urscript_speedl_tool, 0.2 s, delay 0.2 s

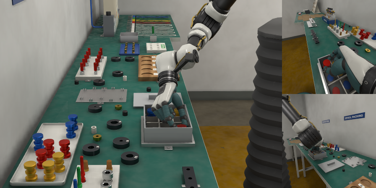R 114 500 1077, 44 80 -41, -66 -2 -75, 14, tips 16 27 125, 15 68 125, 6 45 62, -10 43 56, -22 42 51. Base. Camera 551, 0 35 94, 100 0 0

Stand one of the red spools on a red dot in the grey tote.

speedl(in_tool([0.000, 0.000, 0.000, 0.00, 0.00, 0.00]), a=5)
rq_move(208)
set_thumb([0.000, 0.000, 0.000])
set_index([0.000, 0.000, 0.000])
set_middle([0.000, 0.000, 0.000])
set_ring([0.000, 0.000, 0.000])
set_little([0.000, 0.000, 0.000])
set_base([0.000, 0.000, 0.00])
